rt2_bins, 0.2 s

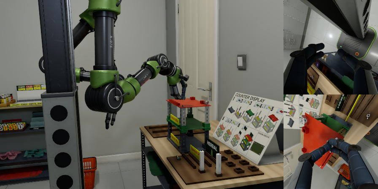R 434 57 290, 39 23 -89, -77 -45 -45, 0, tips 0 -7 144, 12 4 145, -12 7 145. L 74 129 163, -21 -64 -74, -24 76 -60, 32, tips 0 25 145, 12 -24 147, -12 -24 146. Base. Camera 23 -1069 474, 18 97 -14, 98 -19 -3

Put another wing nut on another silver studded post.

0 129 128 125 129 130 128 255 128 128 128 128 128 128 128 128 128 128 128 128 128 128 128 190 128 128 128 128 128 128 128 128 128 128 128 128
